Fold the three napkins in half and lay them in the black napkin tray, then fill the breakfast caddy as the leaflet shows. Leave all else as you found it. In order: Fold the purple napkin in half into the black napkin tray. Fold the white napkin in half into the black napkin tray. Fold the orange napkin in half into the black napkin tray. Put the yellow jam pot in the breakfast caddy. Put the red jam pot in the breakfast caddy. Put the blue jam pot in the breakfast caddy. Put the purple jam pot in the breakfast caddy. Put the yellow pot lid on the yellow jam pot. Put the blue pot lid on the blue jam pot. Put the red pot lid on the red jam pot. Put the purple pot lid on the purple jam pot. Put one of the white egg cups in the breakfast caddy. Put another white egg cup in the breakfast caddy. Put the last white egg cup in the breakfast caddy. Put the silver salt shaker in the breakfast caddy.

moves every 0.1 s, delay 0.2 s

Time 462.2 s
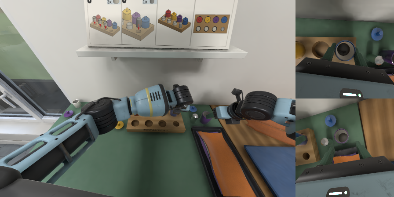C543 R586603329502588547600500496066e634538246 L539612350511588546597500477053e459566303 E508542

hold
L500501500500500500510
L500500500500500500508
hold
hold
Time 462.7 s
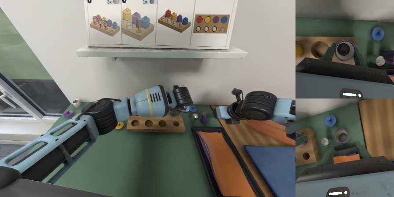C543 R586603330502588547600500496066e634538246 L539613350511588546597500477056e459567303 E508542

hold
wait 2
L500491498
L499482495
L499480493
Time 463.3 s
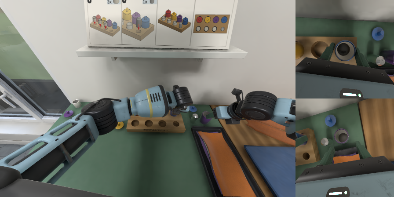C543 R586603329502588547600500496066e634538246 L539613350511588546597500477061e459567303 E508542

L498483492
L498488492
L497492491500500500497
L491496490500497500500e492504501
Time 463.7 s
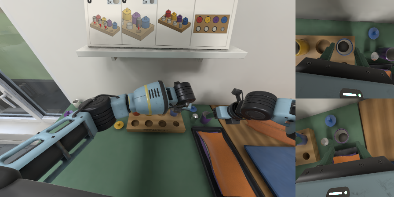C543 R586602330502588547600500496066e634538246 L538605347511588546597500477061e458563304 E508542

L485498489500494500500e489507502
L477500487499494500500
L470500486500494500494
L464500485500493500500
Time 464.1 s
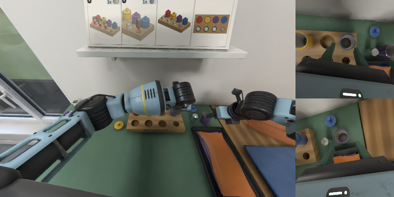C543 R586602329502588547600500496066e634538246 L535603342509588546598500481058e454564305 E508542

L461501486499493501500
L461500489499493501500
L461500490500493500495e466495502
L462501492e464493501
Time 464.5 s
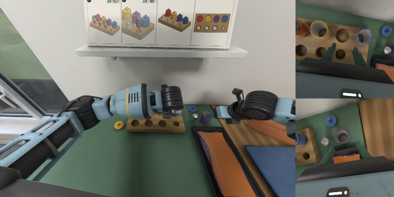C543 R586602329502588547600500496066e634538246 L520602336504588547600500491052e441566306 E508542

R500501501 L463502494499499500497
L461503495
R499501502 L460502496500500501497
R499502503 L460503496
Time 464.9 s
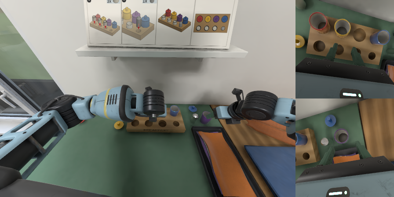C543 R586602329502588547600500496066e634538246 L503603332502588547600499497044e425565306 E508542

R499503503 L461504496500499500497
R499503504 L462505497
R499503504 L464505497
R499503505 L467505497
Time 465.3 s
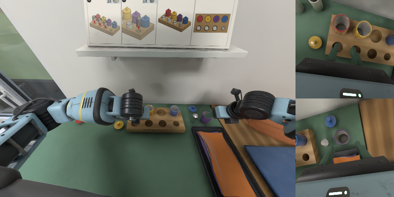C543 R586603331502588547600500496066e633538247 L485604330501588547600500497038e408565302 E508542

R499504505 L471506497499500501496
R499504506500499500500 L474507497
R499504506 L477507497500500500500
R499505506 L480508497
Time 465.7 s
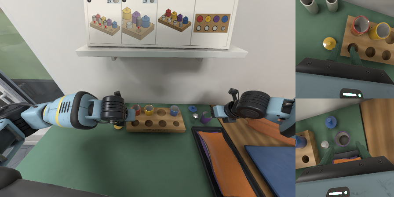C543 R585605333502588547600500496066e632539249 L470606329501588547600500498034e393565295 E508542

R499505506 L481510497
R499505506 L483511498
R499504506 L487511498500500500497
L493507498
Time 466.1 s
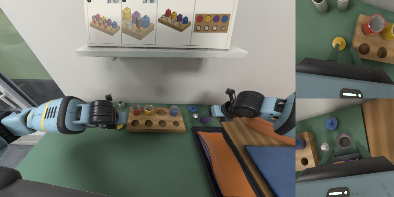C543 R585607335501588547600500497066e631540251 L461610327501588547600500497034e384565289 E508542

R500501501 L498502500
hold
L500500500
hold
hold
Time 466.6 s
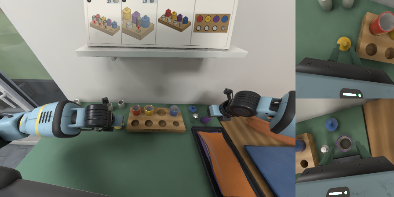C543 R584608337501588547600500497066e630540253 L457613327501588547600500497031e381565286 E508542

R500505502500500500497
R499510504
R499511504
R500509504
R500509504
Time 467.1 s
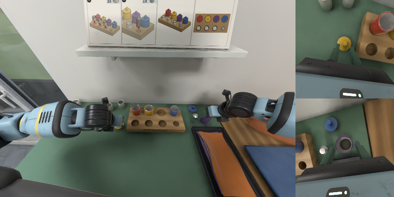C543 R584611338501588547600500497063e630541254 L457613327501588547600500497031e381565286 E508542

R500508504e497500504
R500506504
R500504504
R500504502
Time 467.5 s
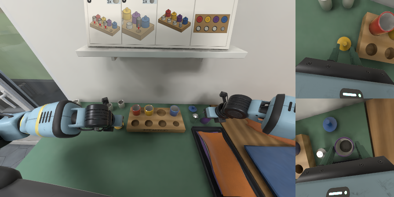C543 R584615340501588547600500497063e629543256 L457613327501588547600500498031e381566286 E508542

hold
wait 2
R500500499500500500493
hold
R500500500500500500493
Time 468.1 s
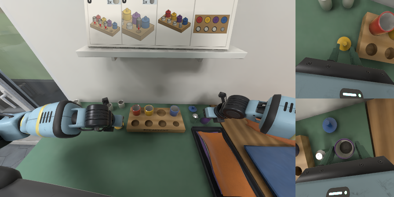C543 R584616341501588547600500497063e628544257 L457614327501588547600500497031e381565286 E508542

hold
R500500500500500500493
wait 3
R500493500
R500486500
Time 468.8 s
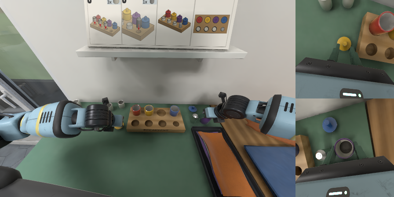C543 R584616341501588547600500497053e628544256 L457614327501588547600500497031e381565286 E508542

R500483499
R500482497
R498480493
R495478488
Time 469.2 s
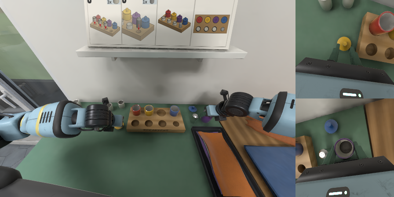C543 R584611340501588547600500497053e629542255 L457614327501588547600500497031e381565286 E508542

R492479484
R489482484e503489494
R484488488
R478494492
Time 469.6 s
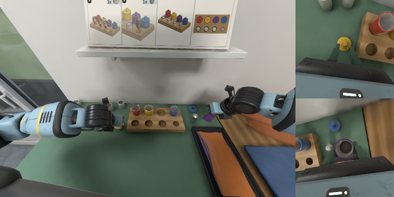C543 R582602335501588547600500497053e631539252 L457614327501588547600500497031e381565286 E508542

R472496495
R467498497
R464498498e483494522
R462499499
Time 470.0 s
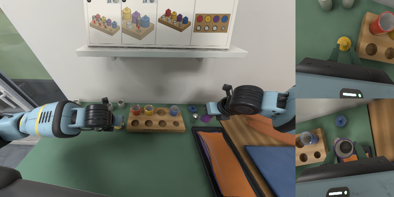C543 R573598331501588547600500497053e629536254 L457613327501588547600500497031e381565286 E508542

R462499500
R461501501
R459501503e472497526
R456502504
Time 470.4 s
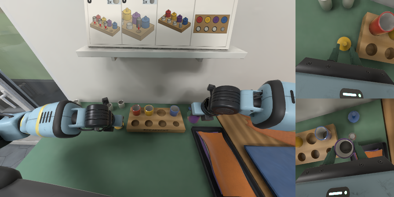C543 R556598331501588547600500497053e620535265 L457614327501588547600500498031e381565286 E508542

R457502504
R460503504
R466502505e471501518
R470503506e473499515
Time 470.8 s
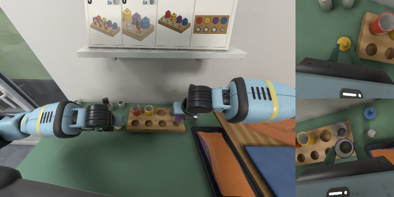C543 R538599332502588547600500497053e607535277 L457614327501588547600500498031e381566286 E508542

R476503511
R481503517
R486505522
R491505523
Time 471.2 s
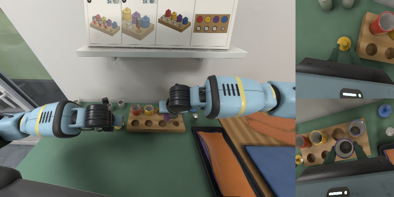C543 R524600335502588547600500497053e594535284 L457613327501588547600500498031e381565286 E508542

R496504519
R499503515
R500503512
R500504510
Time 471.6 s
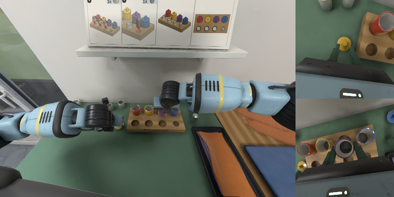C543 R520602345501589546600500497053e588538287 L457613327501588547600500498031e381565286 E508542

R500504508
R501504506
R501502504
hold
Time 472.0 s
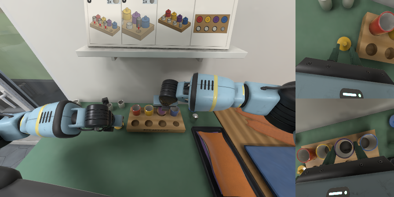C543 R520604349501589547600500497053e586540288 L457613327501588547600500497031e381565286 E508542

hold
hold
R499500499
R499500498
R499501498
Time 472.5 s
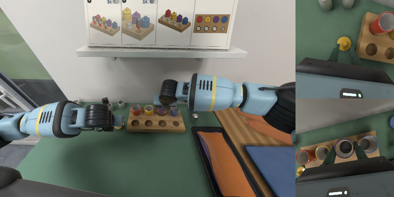C543 R520605350501588547600500497053e585541288 L457613327501588547600500497031e381565286 E508542

R499501498
R499502499
R500503500
R500504500e500500500
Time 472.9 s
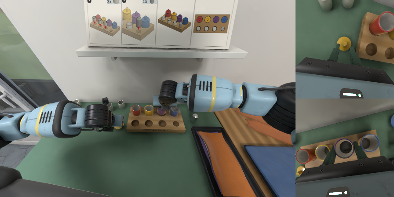C543 R520605350501588547600500497053e585541288 L457613327501588547600500497031e381565286 E508542

R500505500e500500500
R500505500e500502500
R500506500e499502500
R500507500
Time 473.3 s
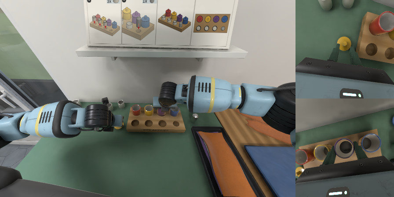C543 R520607350501588547600500497053e585541288 L457613327501588547600500497031e381565286 E508542

R500508499
R500509499
R500507500
R500504500 L500500500
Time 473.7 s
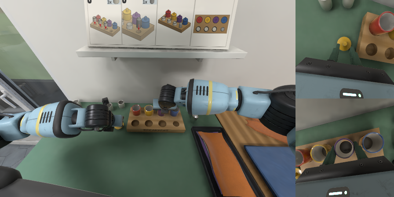C543 R520611350501588547600500497053e585543288 L457614327501588547600500498031e381565286 E508542

R500502500
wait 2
R500501500500500500510
R500500500500500500507
hold
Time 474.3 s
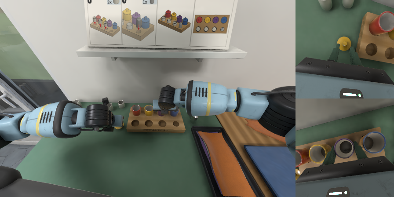C543 R520612350501588547600500497053e584544288 L457614327501588547600500497031e381566286 E508542

hold
hold
hold
R500490495
R500481490
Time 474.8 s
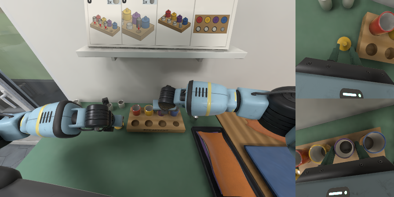C543 R520612350501588547600500497060e584544288 L457614327501588547600500497031e381565286 E508542

R499479489
R500482490e504487498
R500487493e504489498
R501492496500500500497e502493499
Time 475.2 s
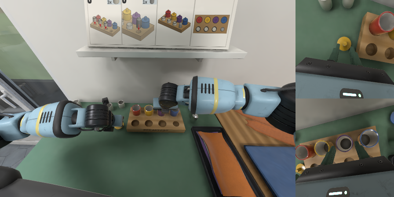C543 R519605346501588547600500497060e587541287 L457614327501588547600500497031e381565286 E508542

R505496499
R511498501500500500496
R520501501
R529502502500500500497
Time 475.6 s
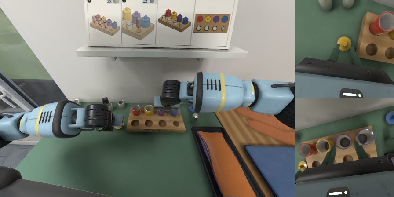C543 R521601344501588547600500497054e588537286 L457613327501588547600500497031e381565286 E508542

R536502503
R540502503500500500497e529500485
R541502503e529498483
R541502504500500500497e525499484
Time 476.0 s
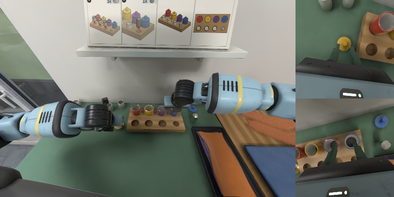C543 R534602345501588547600500497048e598537282 L457613327501588547600500497031e381565286 E508542

R538502505 L500501500
R534503505499500500497 L500502501
R530503506 L500504502
R526504507500500500497 L500505503
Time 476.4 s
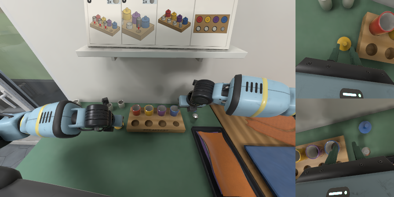C543 R552603347501588547600500498042e609537275 L457614327501588547600500497031e381565286 E508542

R524506508 L500506503
R524507510500500500496 L500507503
R523507511 L500508504
R522508512500501499497e503501497 L500508505
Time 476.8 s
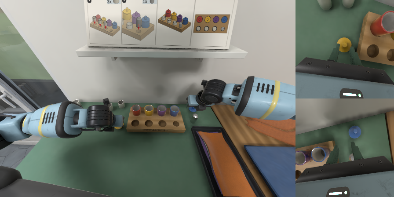C543 R563605351501588547600500498035e615539271 L457616328501588547600500498031e381566286 E508542

R520509513 L500508505
R518508513 L500508505
R511506508 L500505503
hold
